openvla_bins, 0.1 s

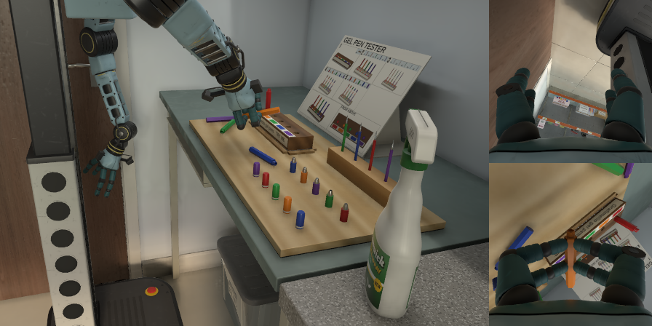R 24 -116 1061, 34 49 80, 2 -85 52, 6, tips 19 -11 109, 19 11 108, -19 11 108, -19 -11 108. L -530 67 1493, -54 80 25, 54 57 -62, 112, tips 19 66 131, 19 -66 131, -19 -66 131, -19 66 131. Base. Camera 1323, 5 -92 -40

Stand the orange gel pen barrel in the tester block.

133 121 136 155 144 151 0 128 129 128 128 128 128 128 127 128 128 129 128 128 128 128 128 128 128 255 128 128 128 128 128 128 128 128 128 128 128 128 128 128 128
